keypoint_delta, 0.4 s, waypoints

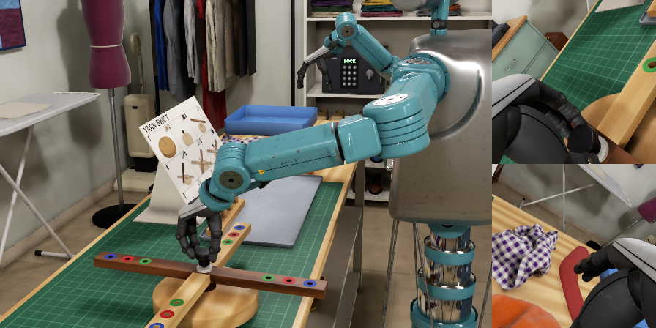R 217 348 1944, 0 100 0, -77 0 63, 96, tips 15 -12 123, 21 106 124, 4 106 125. L -97 507 1051, 3 100 0, 79 -2 -61, 27, tips 16 -24 124, 24 -68 126, 6 -66 125. Base. Camera 624, -1 30 95, 100 3 0

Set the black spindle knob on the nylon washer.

R500500500 L501502503463500491533500497t500477493i498515496m500510497 B500500500
